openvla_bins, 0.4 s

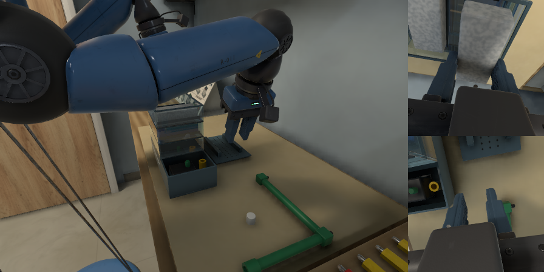R 78 -4 489, -11 70 70, 93 -17 32, 28. L -90 -152 574, 27 83 49, -37 -38 85, 47. Base. Camera 347, -2 -91 -42

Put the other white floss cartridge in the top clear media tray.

128 128 128 128 128 128 76 127 130 129 127 129 130 100 128 128 128
